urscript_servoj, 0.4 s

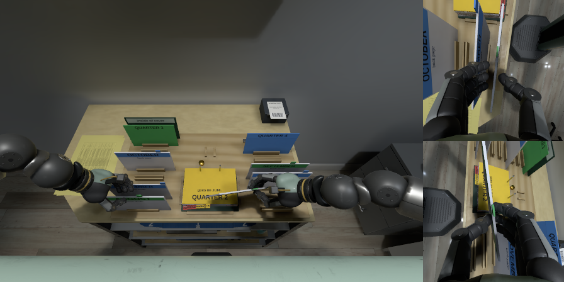R joints 17 77 -56 136 -27 -16 107, 361 -146 191, 31 62 -72, 91 4 42, 0, tips 0 -9 144, 23 6 146, 0 6 146, -23 7 146. L joints 27 81 -50 131 -61 -13 131, 349 284 174, 11 -30 -95, -99 -3 -10, 17, tips 0 18 145, 23 -16 146, 0 -17 146, -23 -16 146. Torso joints 898. Base. Head 0 55. Camera 126 0 794, 57 0 -82, 0 -100 0
servoj([0.3051, 1.3410, -0.9776, 2.3675, -0.4743, -0.2711, 1.8604]) # right
rq_move(255) # right
set_thumb([0.000, -0.009, 0.144]) # right
set_index([0.023, 0.006, 0.146]) # right
set_middle([0.000, 0.006, 0.146]) # right
set_ring([-0.023, 0.007, 0.146]) # right
servoj([0.4662, 1.4114, -0.8713, 2.2901, -1.0604, -0.2209, 2.2799]) # left
rq_move(221) # left
set_thumb([0.000, 0.018, 0.145]) # left
set_index([0.023, -0.016, 0.146]) # left
set_middle([0.000, -0.017, 0.146]) # left
set_ring([-0.023, -0.016, 0.146]) # left
set_torso([0.898])
set_base([0.000, 0.000, 0.0000])
set_head([0.0007, 0.9594])

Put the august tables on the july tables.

servoj([0.0852, 1.2555, -1.0557, 2.3577, 0.0113, -0.2874, 1.3783]) # right
set_thumb([0.000, 0.021, 0.124]) # right
set_index([0.023, -0.011, 0.138]) # right
set_middle([0.000, -0.013, 0.137]) # right
set_ring([-0.023, -0.008, 0.138]) # right
set_index([0.023, -0.016, 0.147]) # left
set_middle([0.000, -0.017, 0.147]) # left
set_base([0.000, 0.000, -0.0002])
